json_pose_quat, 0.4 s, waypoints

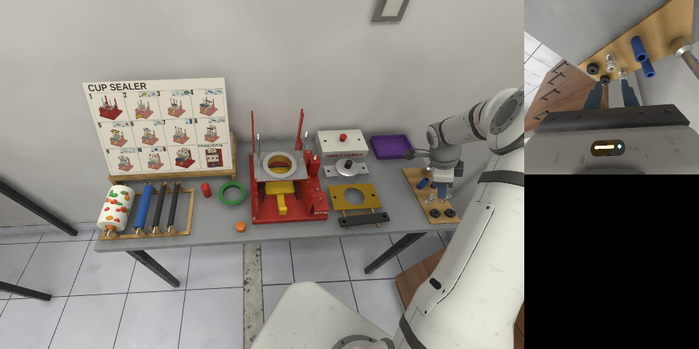R 661 -21 90, 8 -44 -89, 99 17 0, 34. Base. Head 36 53. Camera -17 194 736, 48 35 -80, 59 -81 0
{"arm": {"position": [0.661, -0.021, 0.090], "rotation": [0.178, 0.627, 0.744, -0.148], "gripper": 0.034}, "base": [0.000, 0.000, 0.000], "head": [0.633, 0.933]}

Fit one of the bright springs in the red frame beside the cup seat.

{"arm": {"position": [0.661, -0.017, 0.040], "rotation": [0.179, 0.627, 0.744, -0.148]}}
